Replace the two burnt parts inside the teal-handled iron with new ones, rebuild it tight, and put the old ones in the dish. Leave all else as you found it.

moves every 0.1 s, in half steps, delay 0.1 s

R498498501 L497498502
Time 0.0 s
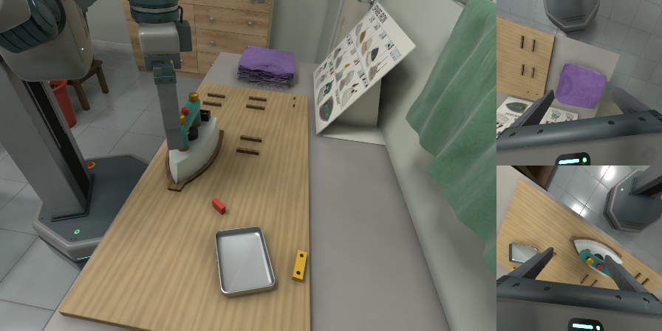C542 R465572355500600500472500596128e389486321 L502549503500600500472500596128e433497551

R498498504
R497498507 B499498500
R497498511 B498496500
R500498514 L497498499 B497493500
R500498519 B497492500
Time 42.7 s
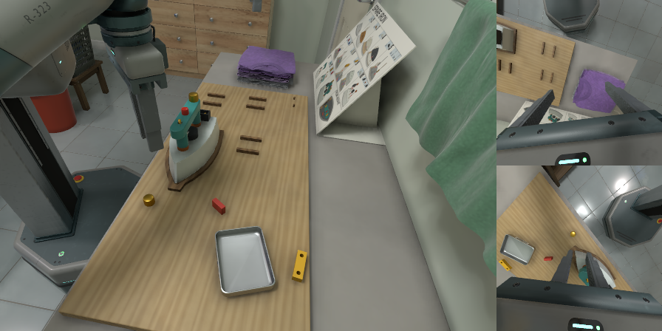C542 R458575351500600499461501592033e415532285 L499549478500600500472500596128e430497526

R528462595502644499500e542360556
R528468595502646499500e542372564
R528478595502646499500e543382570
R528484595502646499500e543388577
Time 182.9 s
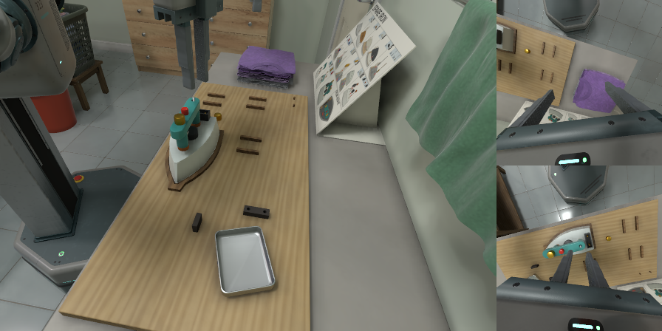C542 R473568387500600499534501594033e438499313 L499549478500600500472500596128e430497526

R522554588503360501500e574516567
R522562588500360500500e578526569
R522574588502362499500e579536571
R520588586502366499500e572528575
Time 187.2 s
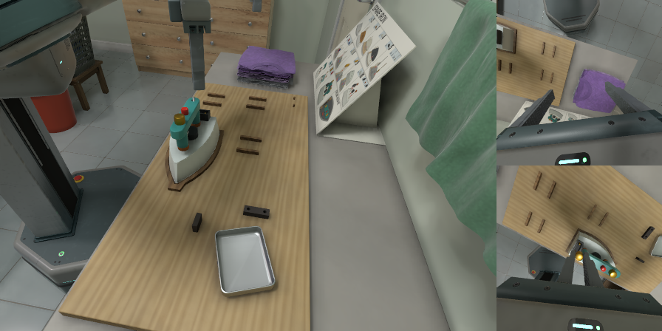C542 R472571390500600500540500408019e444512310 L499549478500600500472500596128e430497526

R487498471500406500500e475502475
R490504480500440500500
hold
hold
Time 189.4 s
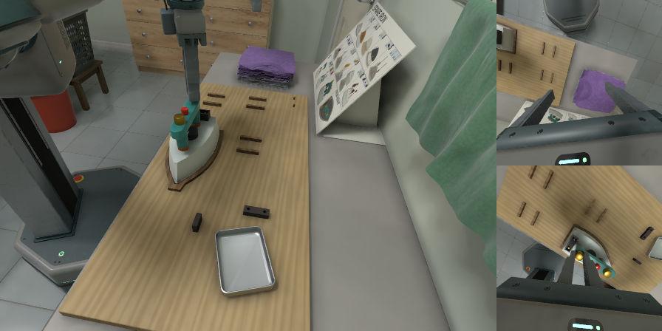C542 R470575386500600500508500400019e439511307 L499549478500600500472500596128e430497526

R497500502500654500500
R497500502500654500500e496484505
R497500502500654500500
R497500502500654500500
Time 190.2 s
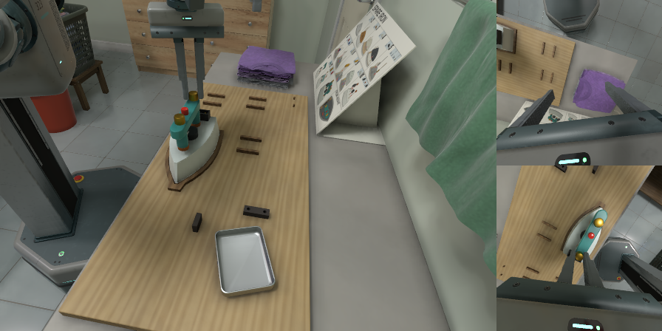C542 R470575386500600500400500500019e436504308 L499549478500600500472500596128e430497526

R497500502500654500500
R497500502500652500500
R497500502500652500500e493472511
R497500502500652500500
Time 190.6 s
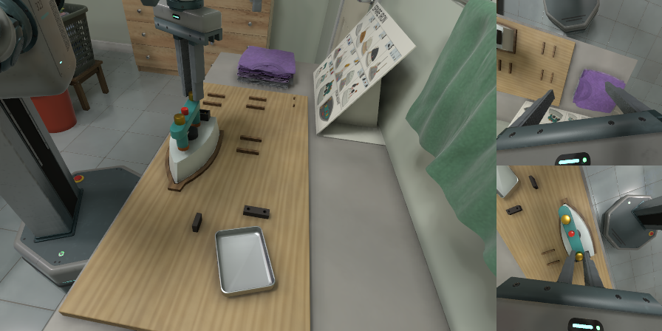C542 R470575386500600500433500574019e434499309 L499549478500600500472500596128e430497526

R497500502500652500500
R497500502500652500500e489466516
R497500502500652500500
R497500502500654500500
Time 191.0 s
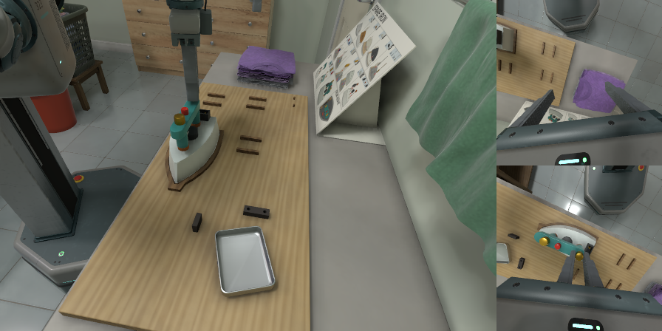C542 R470575386500600500509500600019e432494311 L499549478500600500472500596128e430497526

R498500501500654500500e486458523
R498500501500654500500
R498500501500652500500
R498498501500644500500e485454528
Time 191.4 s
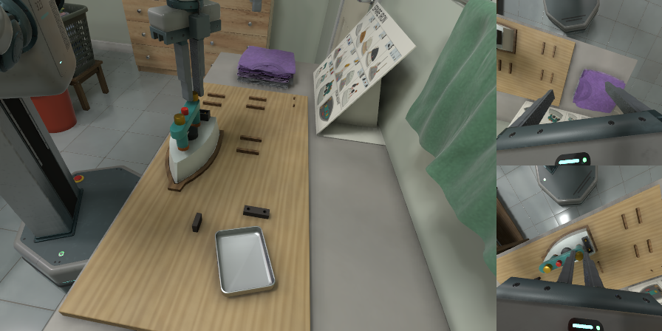C542 R470575386500600500579500561019e429487314 L499549478500600500472500596128e430497526

R498496501500606500500
R498494501500562500500
hold
hold
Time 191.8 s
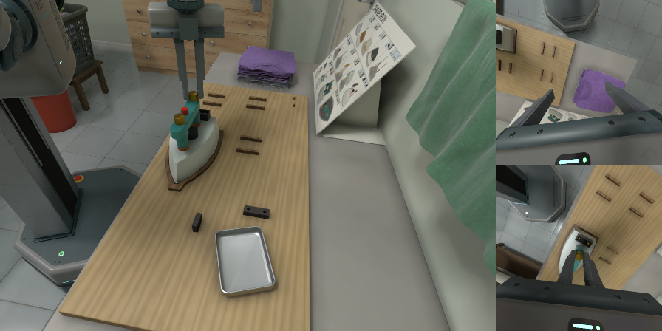C542 R470575386500600500598500519019e427483317 L499549478500600500472500596128e430497526

hold
hold
R497494502500500500510
hold
R497494502
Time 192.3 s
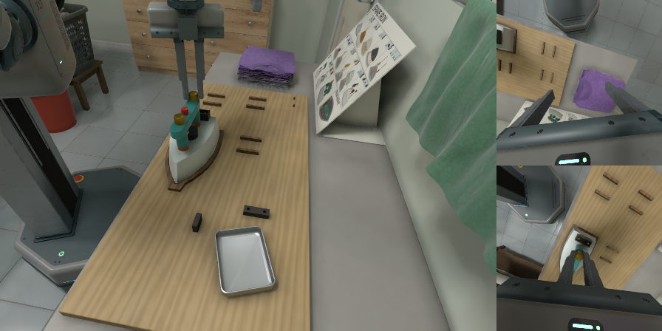C542 R470575386500600500598500518029e427482317 L499549478500600500472500596128e430497526

hold
R498498501500492500500
R498498501500454500500
R498498501500410500500
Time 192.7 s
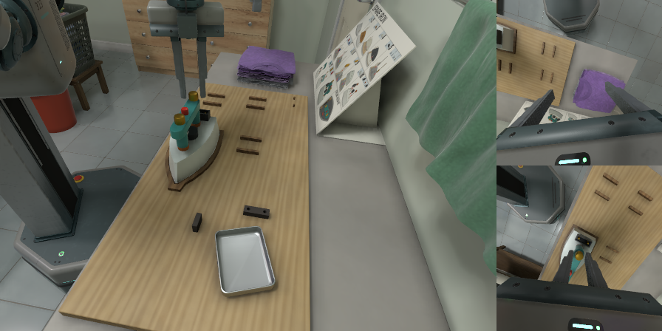C542 R470574386500600500598500520029e427483316 L499549478500600500472500596128e430497526

R498498501500374500500
R498500501500358500500e526550477
R498500501500352500500
R497500502500350500500
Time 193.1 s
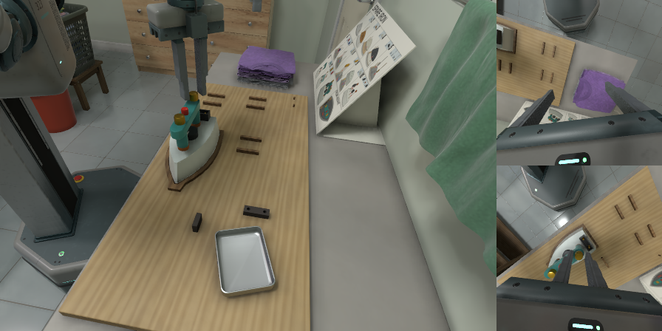C542 R470574386500600500567500575029e430490313 L499549478500600500472500596128e430497526

R496498500500350500500e523546484
R496498500500350500500
R498498501500350500500
R498498501500348500500e520538490
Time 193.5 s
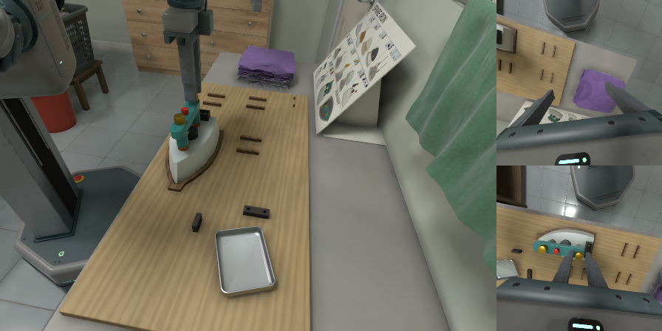C542 R470575386500600500491500600029e433496310 L499549478500600500472500596128e430497526

R498498501499348498500
R498498501500348500500
R497500499500350500500e517532494
R498498501500350500500
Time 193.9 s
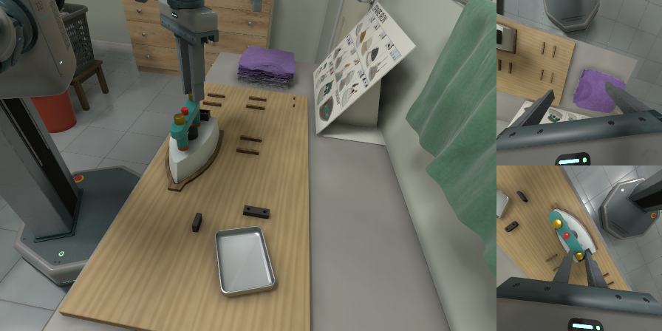C542 R470575386500600500421500561029e435501309 L499549478500600500472500596128e430497526

R497500502500350500500e517532494
R497500502500350500500
R497500502500348500500
R498498501500348500500e514526496
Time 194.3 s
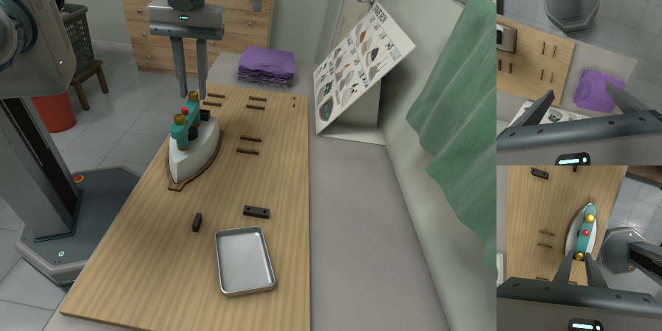C542 R470575386500600500401500485029e437506308 L499549478500600500472500596128e430497526

R498498501500348500500
R498498501500350500500
R498498501500350500500e512526497
R497498502502350499500
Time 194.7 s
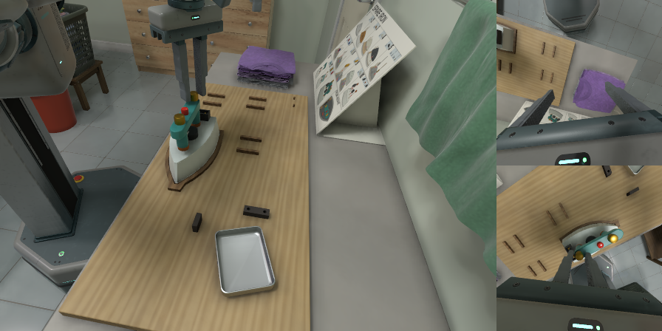C542 R470575386500600500444499417029e439509307 L499549478500600500472500596128e430497526

R497498502502350499500
R497498502502350499500e511524498
R498498501500348500500
R497498499500356500500
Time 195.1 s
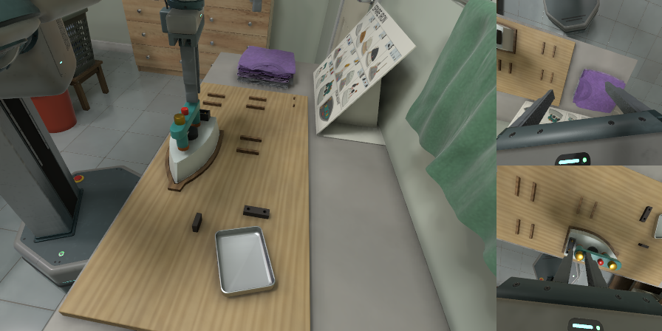C542 R470575386500600500522500402029e440513307 L499549478500600500472500596128e430497526

R497500499500394500500
hold
R497498502500476500500
R497498502500492500470
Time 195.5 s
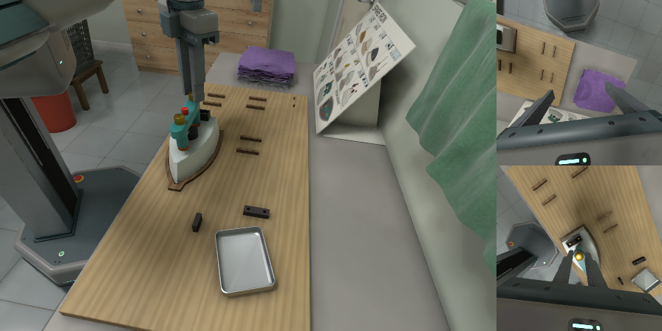C542 R470575386500600500570500429029e440514306 L499549478500600500472500596128e430497526

hold
hold
hold
R497498502500508500500
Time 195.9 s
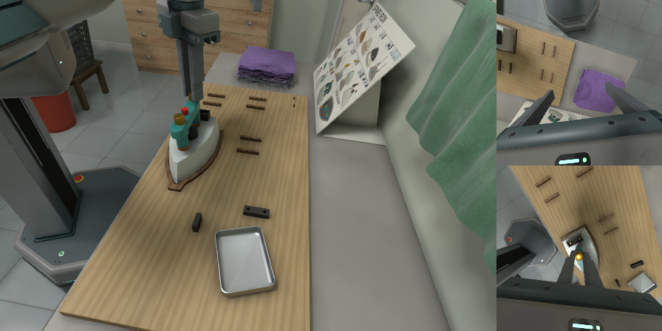C542 R470575386500600500572500430020e440514307 L499549478500600500472500596128e430497526

R497498502500544500500e502498503
R497498502500588500500
R497498502500622500500e498488504
R497498502500638500500
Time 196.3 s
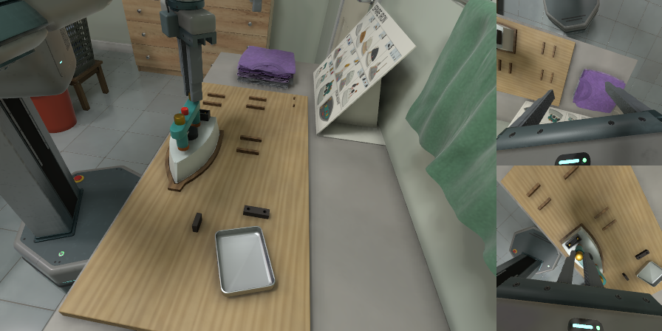C542 R470575386500600500543500410020e440513307 L499549478500600500472500596128e430497526

R497498502500642500500e496484505
R497498502500644500500
R497498502500646500500e497486507
R497498502500646500500
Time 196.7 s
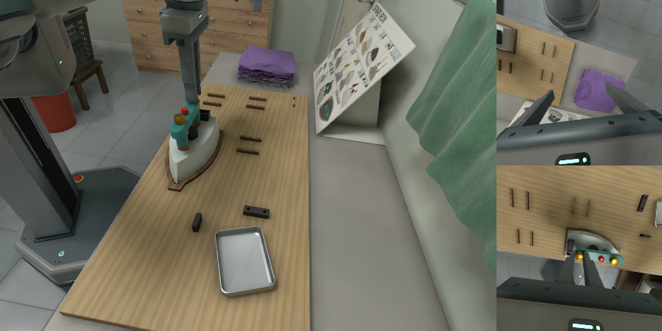C542 R470575386500600500467500406020e438510307 L499549478500600500472500596128e430497526

R497498502500646500500
R497498502500646500500e495480508
R497498502498646501500
R497498502500646500500e497482507
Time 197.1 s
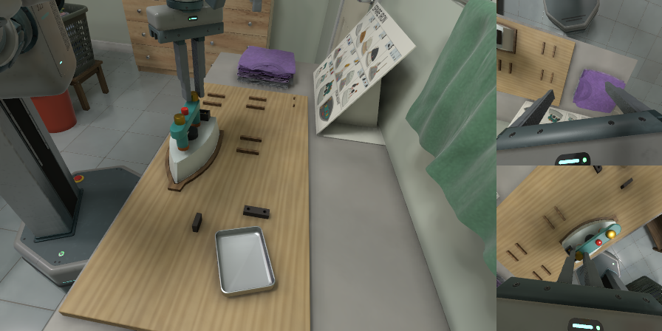C542 R470575386500600500410500457020e437507307 L499549478500600500472500596128e430497526

R497498502500646500500
R497498502500644500500
R497498502500644500500e494476509
R497498502500646500500
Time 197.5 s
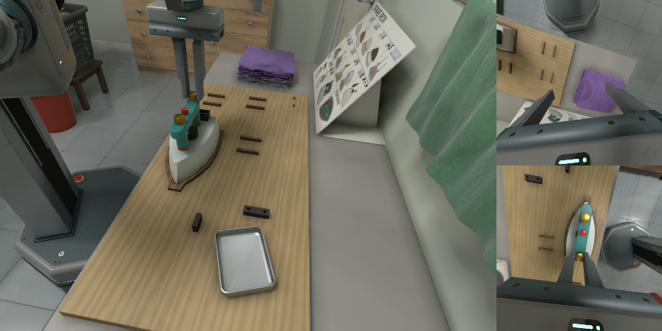C542 R470575386501600500406501534020e436503308 L499549478500600500472500596128e430497526

R497498502500646500500
R497498502500646500500e492474510
R497498502500646500500
R498498501500646500500
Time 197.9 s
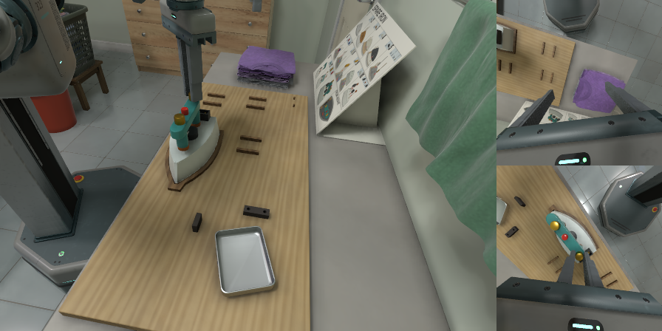C542 R470575386500600500458501591020e434498310 L499549478500600500472500596128e430497526

R497498502500646500500
R497498502500646500500e488466515
R497498502502644499500
R498498501502644499500
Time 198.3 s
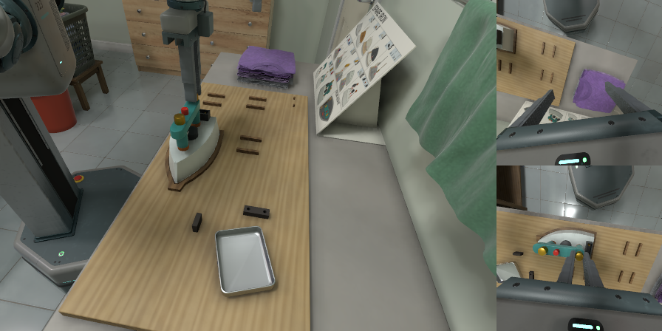C542 R470575386500600500535500594020e431493312 L499549478500600500472500596128e430497526

R497498502500646500500e487460520
R497498502500646500500
R497498502500646500500
R498498501500638500500
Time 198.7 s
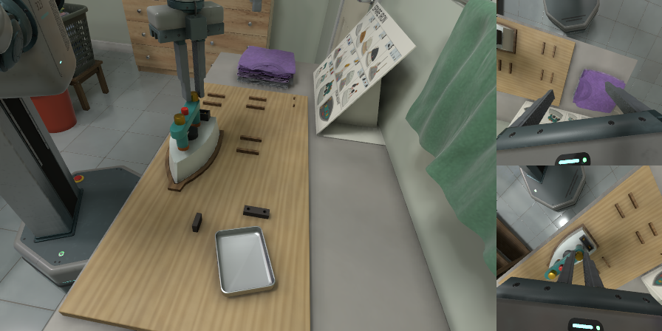C542 R470575386500600500591500541020e428486315 L499549478500600500472500596128e430497526

R498498501500602500500e489466523
hold
hold
hold
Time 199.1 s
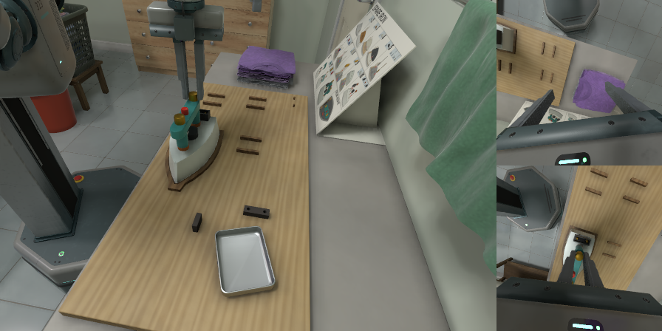C542 R470575386500600500600500498020e426481318 L499549478500600500472500596128e430497526

hold
hold
R497498502499500498510
hold
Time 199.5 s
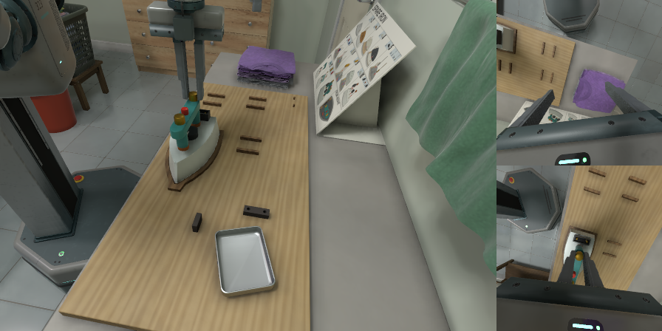C542 R470575386500600500600500498030e426481318 L499549478500600500472500596128e430497526

hold
hold
R498498501500476500500
R498498501500432500500
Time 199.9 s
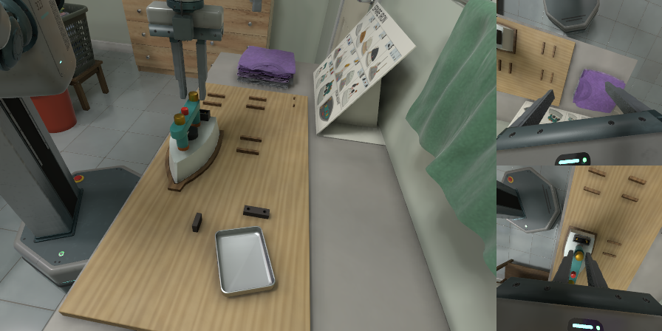C542 R470575386500600500600500500030e426481318 L499549478500600500472500596128e430497526

R498498501500388500500
R498498501500360500500e527554471
R498498501500350500500
R497498502500348500500
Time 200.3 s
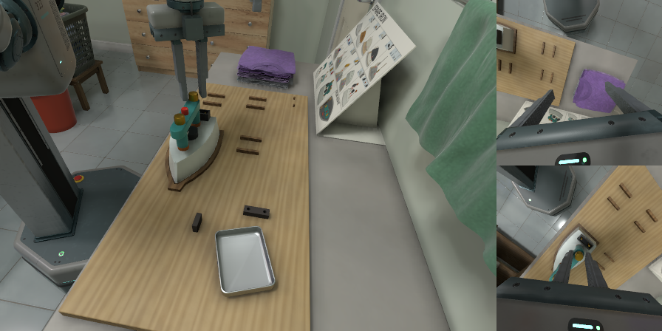C542 R470575386500600500579500561030e429488314 L499549478500600500472500596128e430496526

R498498501500346500500e524550482
R496498500498346501500
R497498499498346501500
R498498501500346500500e521540489
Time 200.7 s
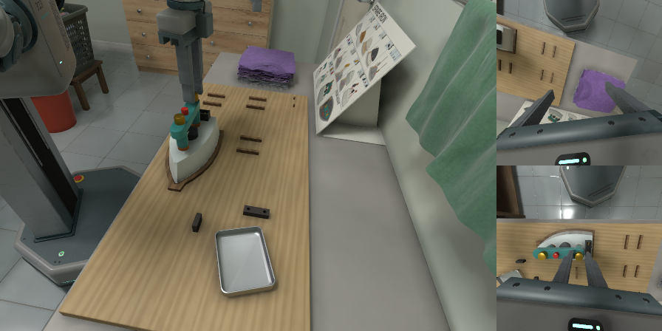C542 R470575386500600500508500600030e432495311 L499549478500600500472500596128e430497526

R498498501500346500500
R497498502500346500500
R497498502500346500500e519534493
R497498502500346500500
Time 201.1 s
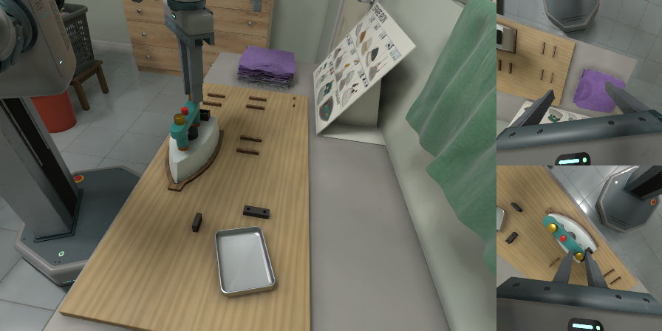C542 R470575386500600500432500573030e435500309 L499549478500600500472500596128e430497526

R498498501500346500500
R498498501500346500500e516530495
R498498501500346500500
R498498501500346500500
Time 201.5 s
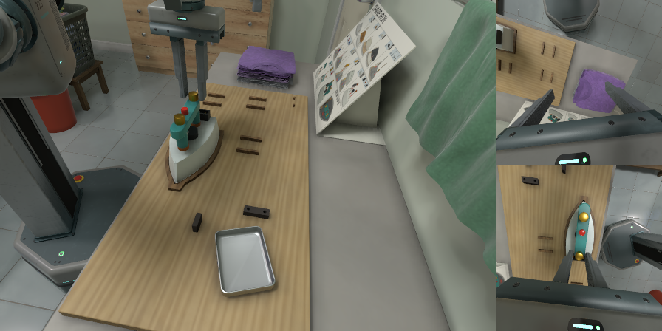C542 R470575386500600500400500498030e437505308 L499549478500600500472500596128e430497526

R498498501500346500500e514528496
R497498502500346500500
R496498500500346500500
R497498499502346499500e511526498
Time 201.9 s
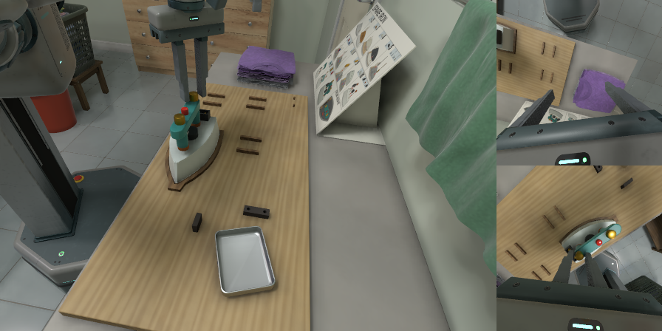C542 R470575386500600500434499425030e439509307 L499549478500600500472500596128e430497526

R498498501502346499500
R498498501500346500500
R498498501500346500500e512522500
R497498502500346500500
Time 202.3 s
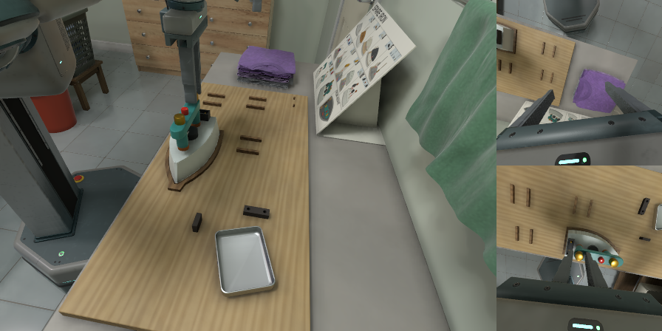C542 R470575386500600500512500401030e440512307 L499549478500600500472500596128e430497526

R497498502500372500500
R497498502500416500500
hold
hold
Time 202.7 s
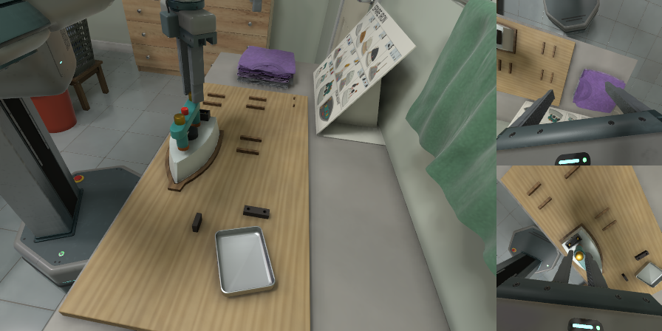C542 R470575386500600500563500422030e441513307 L499549478500600500472500596128e430497526

R498498501500496500470
hold
hold
hold
R497498502500526500500
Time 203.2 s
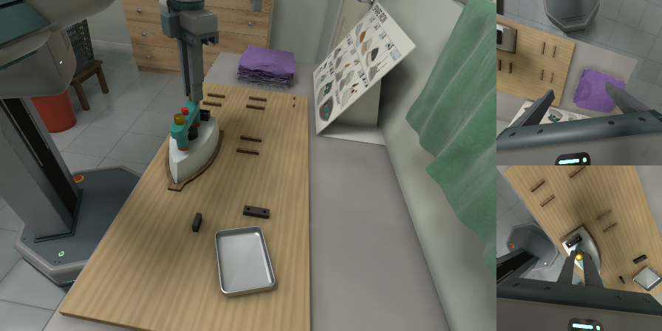C542 R470575386500600500564500424020e441514307 L499549478500600500472500596128e430497526

R497498502500570500500e492478503
R497498502500612500500
R497498502500640500500
R497498502500650500500e490476504
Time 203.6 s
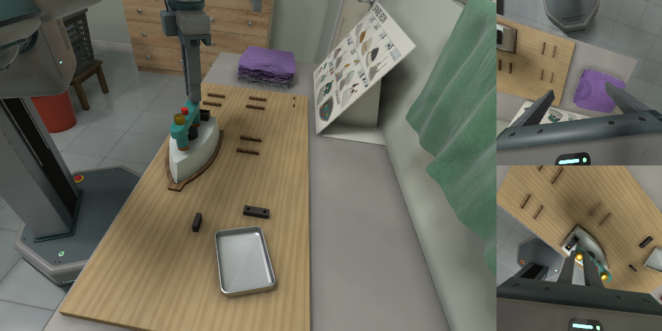C542 R470575386500600500523500403020e439510307 L499549478500600500472500596128e430497526

R497498502500652500500
R497498502499654498500
R497498502499654498500e494478506
R497498502500654500500
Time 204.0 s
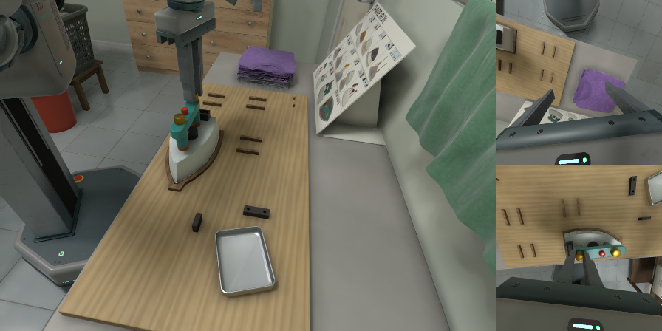C542 R470575386500600500443500418020e437506308 L499549478500600500472500596128e430497526

R497498502500654500500
R497498502500654500500e491474508
R497498502500654500500
R497498502500654500500e492474510
